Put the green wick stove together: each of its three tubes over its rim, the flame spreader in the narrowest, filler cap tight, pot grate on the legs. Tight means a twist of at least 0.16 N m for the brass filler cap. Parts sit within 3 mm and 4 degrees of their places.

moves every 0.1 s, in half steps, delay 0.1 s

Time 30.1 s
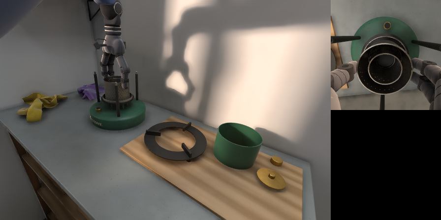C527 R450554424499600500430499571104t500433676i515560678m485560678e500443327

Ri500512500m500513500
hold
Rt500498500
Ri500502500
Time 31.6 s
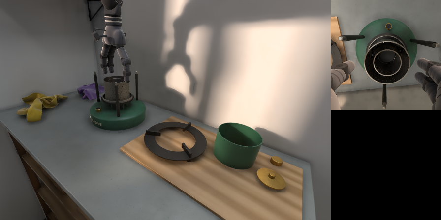C527 R453544423499600500430499571124t500426676i515573678m485572678e502436321

R592482452e567486447
R596490447t500496500i500504500m500504500e566488446
R594496446t500490501i500512500m500512501e565492444
R594500446t500484500i500516500m500517500e563496445
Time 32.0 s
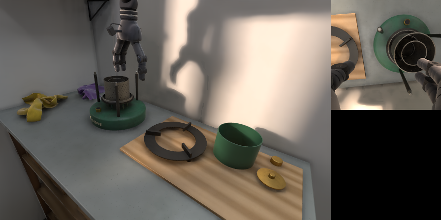C527 R472541412499600500430499571128t500424677i515575678m485575678e516433308

R592502447499502498500t500487500
R593504449i500507500
R595506448499500498500t500497500i500502500e557504446
R595506448e553502443
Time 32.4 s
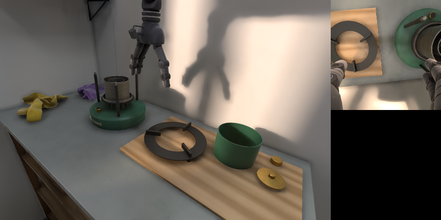C527 R492542402499600500430499572152t500409677i515591678m485590678e530433295

R594508446e552504444
R592510447e551508447
R592514447e548510446
R593514449e546512447
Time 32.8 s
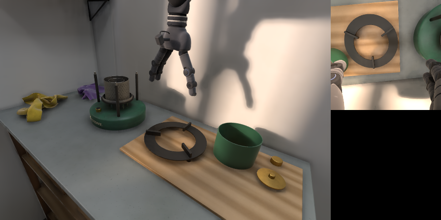C527 R512545390499600501430499571152t500408677i515590678m485590678e541434282

R593516449e545514448
R593516449e543514449
R592518447e541516450
R590520448e539518451
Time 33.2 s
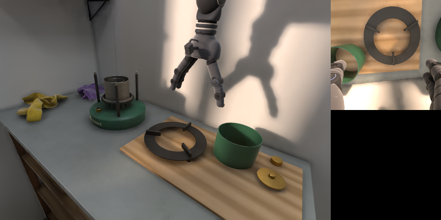C527 R533549380499600500430499571152t500408677i515590678m485590678e550437270

R590524448e538522452
R591528450500500496500e537524455
R588532452e548542458
R581538456e557558462
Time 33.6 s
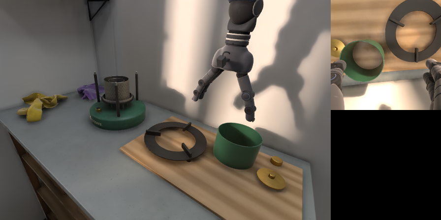C527 R552555369500600500430500571152t500408677i515590678m485590678e559442260

R559540466
R536538478
R513520491
hold
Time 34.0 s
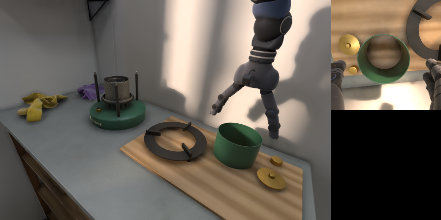C527 R564563363500600500430500571152t500408677i515590678m485590678e565449255

hold
hold
hold
R498516501
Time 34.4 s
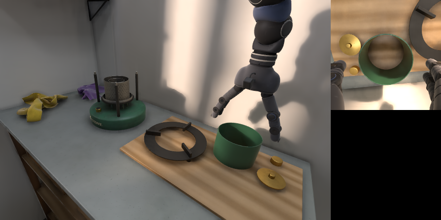C527 R564563362501600500430500571152t500408677i515590678m485590678e565449255

R497534499
R499550498499500503500
R497552499
R497546499e525548509
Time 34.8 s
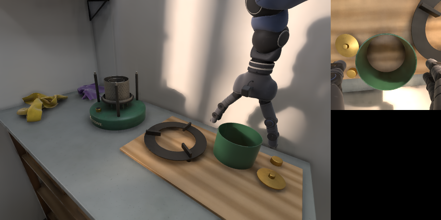C527 R564571362499600500430500571152t500408677i515590678m485590678e568455257

R497530499e524544503
R497514499e516530500
R497502499
hold
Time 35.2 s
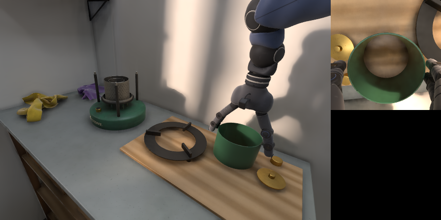C527 R564578363499600500430500571152t500408677i515590678m485590678e571460257

Rt500505500i500496500m500495500
Rt500512500i500488500m500487500
hold
Rt500510500i500489500m500489500
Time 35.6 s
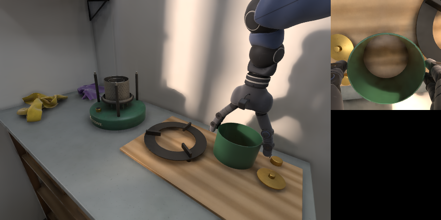C527 R564578362499600500430500571143t500416677i515582679m485581678e571460257

Rt500508500i500497500m500495500
Ri500496500m500499500
Rt500495500i500501500m500499500
Rt500499501i500496500m500494501
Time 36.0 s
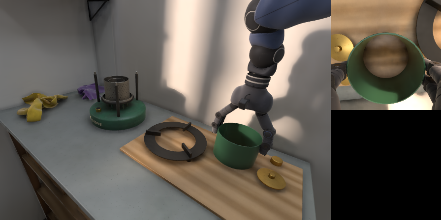C527 R564578362499600500430500571132t500422677i515577678m485577678e571460257

Rt500505503i500493502m500490502
Rt500511503i500490502m500489502
R497496499
R497490499t500513502i500490501m500488502
R497480499m500488501
